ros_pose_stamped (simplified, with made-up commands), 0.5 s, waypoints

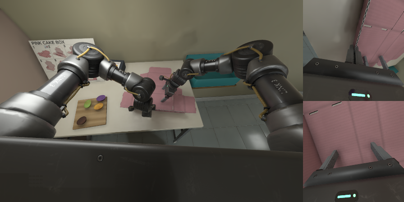R 554 -60 24, 3 38 -93, 100 -8 0, 100. L 415 27 54, 31 -12 -94, 95 -3 31, 2. Base. Head 3 60. Camera 117 2 683, 50 3 -87, 5 -100 0
right_pose: {position: {x: 0.5542, y: -0.0600, z: 0.0242}, orientation: {x: -0.720, y: -0.666, z: -0.142, w: 0.129}}
right_gripper: {position: 0.1000}
left_pose: {position: {x: 0.4155, y: 0.0273, z: 0.0536}, orientation: {x: 0.716, y: 0.678, z: 0.073, w: 0.151}}
left_gripper: {position: 0.0024}
base: {forward: 0.0000, left: 0.0000, turn_left: 0.000}
head: {pan: 0.050, tilt: 1.049}

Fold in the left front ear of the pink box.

right_pose: {position: {x: 0.5468, y: -0.0628, z: 0.0238}, orientation: {x: -0.712, y: -0.676, z: -0.140, w: 0.130}}
left_pose: {position: {x: 0.4055, y: 0.0205, z: 0.0535}, orientation: {x: 0.708, y: 0.686, z: 0.072, w: 0.149}}
left_gripper: {position: 0.0354}
